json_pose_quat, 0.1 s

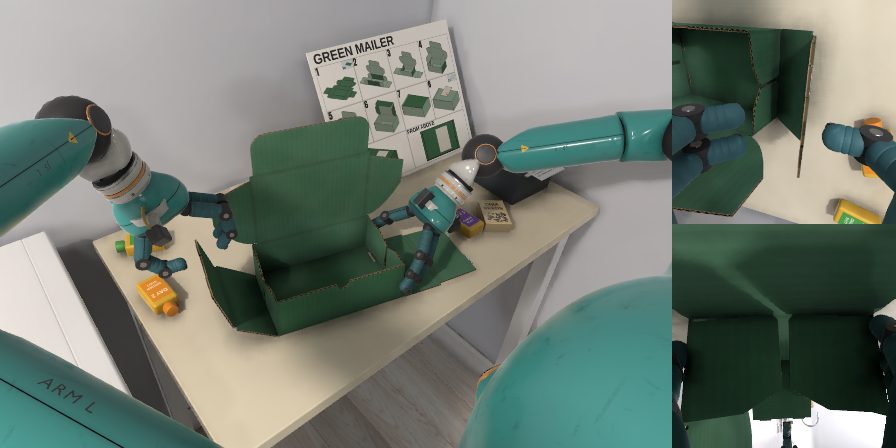R 490 -164 31, 15 72 -67, -98 21 0, 126, tips 0 -77 144, 12 68 149, -12 76 146. L 559 127 150, -12 -42 -90, 24 87 -44, 48, tips 0 33 130, 12 -32 131, -12 -32 131. Base. Camera 62 297 617, 60 -49 -64, -62 -78 2
{"right": {"position": [0.490, -0.164, 0.031], "rotation": [0.313, -0.575, 0.712, 0.254], "gripper": 0.126, "thumb": [0.000, -0.077, 0.144], "index": [0.012, 0.068, 0.149], "middle": [-0.012, 0.076, 0.146]}, "left": {"position": [0.559, 0.127, 0.150], "rotation": [0.030, -0.134, -0.965, 0.222], "gripper": 0.048, "thumb": [0.000, 0.033, 0.130], "index": [0.012, -0.032, 0.131], "middle": [-0.012, -0.032, 0.131]}, "base": [0.000, 0.000, 0.000]}

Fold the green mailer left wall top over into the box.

{"right": {"position": [0.490, -0.164, 0.030], "gripper": 0.117, "thumb": [0.000, -0.073, 0.146], "middle": [-0.012, 0.069, 0.148]}, "left": {"position": [0.559, 0.141, 0.137], "rotation": [0.041, -0.135, -0.957, 0.252], "gripper": 0.049}}
